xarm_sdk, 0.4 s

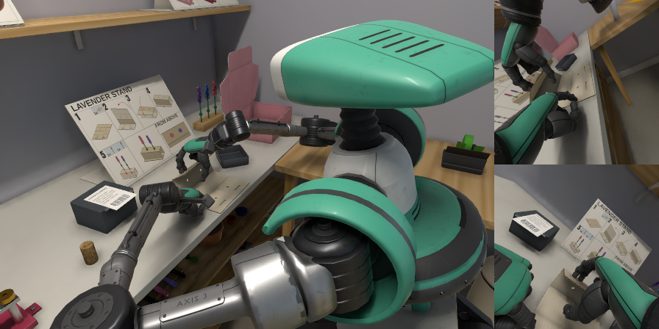R 565 -97 85, 23 1 -97, 97 3 23, 53, tips 15 12 124, 24 79 125, 6 80 125, -10 40 66, -22 39 59. L 501 -3 0, 4 -15 -99, -29 94 -16, 0, tips 32 -78 94, 29 -110 121, 6 -40 64, -10 -37 59, -22 -37 55. Base. Camera 45 533 556, 41 -77 -49, -89 -47 -2
right.set_servo_cartesian([565.1, -96.6, 85.4, 166.7, -0.3, 92.1])
right.set_gripper_position(468)
right.move_thumb(15.1, 11.8, 124.5)
right.move_index(23.9, 79.2, 125.5)
right.move_middle(6.4, 80.1, 124.8)
right.move_ring(-9.6, 39.9, 66.3)
right.move_little(-21.6, 38.9, 59.4)
left.set_servo_cartesian([500.7, -3.5, -0.5, -170.8, -0.4, -163.0])
left.set_gripper_position(0)
left.move_thumb(32.3, -77.6, 94.4)
left.move_index(28.7, -109.9, 121.4)
left.move_middle(5.7, -39.9, 63.9)
left.move_ring(-9.6, -37.4, 58.7)
left.move_little(-22.1, -37.0, 55.0)
base.move(0.0, 0.0, 0.0)

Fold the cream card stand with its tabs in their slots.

right.set_servo_cartesian([539.5, -97.5, 95.7, 173.1, 0.1, 92.0])
right.set_gripper_position(436)
right.move_thumb(15.1, 11.9, 124.5)
right.move_index(22.7, 75.2, 124.1)
right.move_middle(6.3, 77.7, 124.5)
right.move_ring(-9.7, 40.1, 65.7)
right.move_little(-21.1, 39.2, 58.6)
left.set_servo_cartesian([501.4, 0.0, -13.5, -174.0, -0.3, -162.5])
left.move_index(24.7, -92.3, 125.5)
left.move_middle(5.7, -39.9, 63.8)
left.move_ring(-9.6, -37.4, 58.6)
left.move_little(-21.8, -37.1, 55.8)
base.move(0.0, 0.1, 0.0)
